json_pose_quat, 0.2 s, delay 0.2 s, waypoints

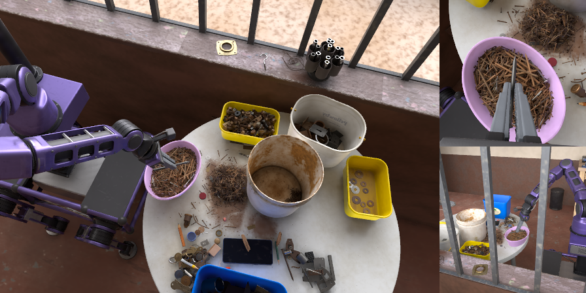R 455 9 90, 33 22 -92, 55 -84 0, 6. Camera 702 -394 1042, -11 47 -88, 96 28 3
{"arm": {"position": [0.455, 0.009, 0.090], "rotation": [0.059, -0.939, -0.280, -0.191], "gripper": 0.006}}

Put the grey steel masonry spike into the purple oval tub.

{"arm": {"position": [0.458, 0.009, 0.067], "rotation": [0.058, -0.939, -0.280, -0.192], "gripper": 0.024}}
